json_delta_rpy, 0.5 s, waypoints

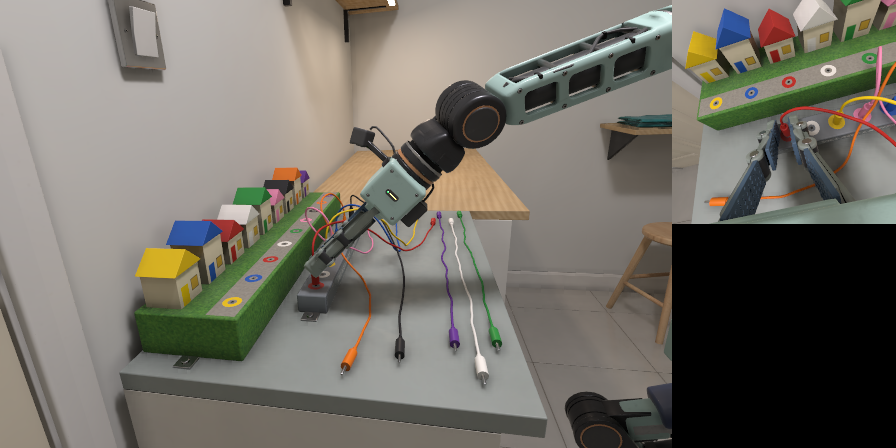R 703 139 74, 71 1 -70, 0 -100 -2, 17. Base. Camera 559 659 303, 21 -93 -31, -98 -21 -5

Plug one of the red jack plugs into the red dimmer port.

{"arm": {"position": {"x": 5.9, "y": 1.2, "z": 14.0}, "rotation": {"roll": 0.0, "pitch": 0.2, "yaw": 0.0}}, "base": {"forward": 0.0, "left": -0.1, "turn_left": 0.0}}
